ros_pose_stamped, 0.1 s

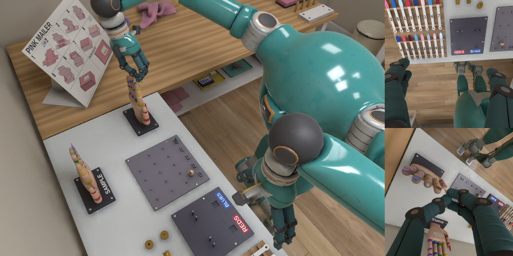R 490 -282 253, -17 16 -97, -66 71 23, 0, tips 0 -4 144, 12 5 146, -12 3 145. L 411 254 302, 0 0 -100, 0 -100 0, 126, tips 0 75 145, 12 -74 147, -12 -74 147. Base. Camera 641 397 851, -28 -55 -79, -90 44 1
right_pose: {position: {x: 0.4901, y: -0.2824, z: 0.2529}, orientation: {x: 0.365, y: -0.923, z: -0.105, w: 0.053}}
right_gripper: {position: 0.0000}
right_thumb: {thumb_x: 0.0000, thumb_y: -0.0038, thumb_z: 0.1444}
right_index: {index_x: 0.0115, index_y: 0.0046, index_z: 0.1459}
right_middle: {middle_x: -0.0115, middle_y: 0.0032, middle_z: 0.1448}
left_pose: {position: {x: 0.4111, y: 0.2543, z: 0.3019}, orientation: {x: -1.000, y: 0.000, z: 0.000, w: 0.000}}
left_gripper: {position: 0.1261}
left_thumb: {thumb_x: 0.0000, thumb_y: 0.0751, thumb_z: 0.1454}
left_index: {index_x: 0.0115, index_y: -0.0740, index_z: 0.1466}
left_middle: {middle_x: -0.0115, middle_y: -0.0740, middle_z: 0.1466}
base: {forward: 0.0000, left: 0.0000, turn_left: 0.000}

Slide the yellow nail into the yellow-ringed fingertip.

right_pose: {position: {x: 0.4940, y: -0.2925, z: 0.2489}, orientation: {x: 0.366, y: -0.924, z: -0.102, w: 0.055}}
right_thumb: {thumb_x: 0.0000, thumb_y: 0.0048, thumb_z: 0.1397}
right_index: {index_x: 0.0115, index_y: -0.0051, index_z: 0.1411}
right_middle: {middle_x: -0.0115, middle_y: -0.0025, middle_z: 0.1422}
left_pose: {position: {x: 0.4113, y: 0.2545, z: 0.3018}, orientation: {x: -1.000, y: 0.000, z: 0.000, w: 0.000}}
base: {forward: 0.0001, left: -0.0001, turn_left: 0.000}
